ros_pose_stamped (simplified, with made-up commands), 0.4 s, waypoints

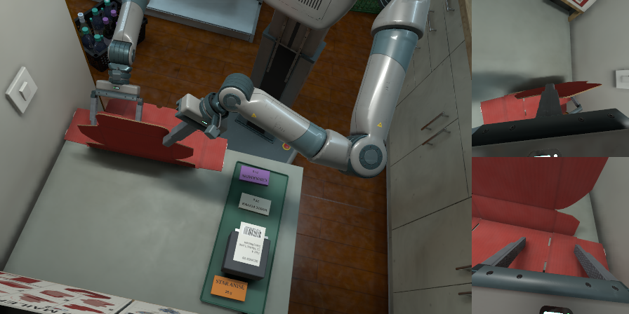R 602 -314 869, 69 33 -64, 43 -90 0, 128. L 612 -85 1081, 39 -46 -80, 35 -73 59, 0. Base. Camera 960 188 1909, -44 -10 -89, -51 85 15
right_pose: {position: {x: 0.6024, y: -0.3142, z: 0.8694}, orientation: {x: -0.883, y: -0.202, z: -0.413, w: 0.095}}
right_gripper: {position: 0.1278}
left_pose: {position: {x: 0.6119, y: -0.0848, z: 1.0810}, orientation: {x: 0.919, y: 0.234, z: 0.138, w: 0.285}}
left_gripper: {position: 0.0000}
base: {forward: 0.0000, left: 0.0000, turn_left: 0.000}

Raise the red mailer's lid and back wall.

right_pose: {position: {x: 0.5994, y: -0.3155, z: 0.8547}, orientation: {x: -0.890, y: -0.203, z: -0.398, w: 0.090}}
left_pose: {position: {x: 0.5116, y: -0.1393, z: 1.0772}, orientation: {x: 0.920, y: 0.234, z: 0.135, w: 0.285}}
base: {forward: 0.0000, left: 0.0001, turn_left: 0.000}
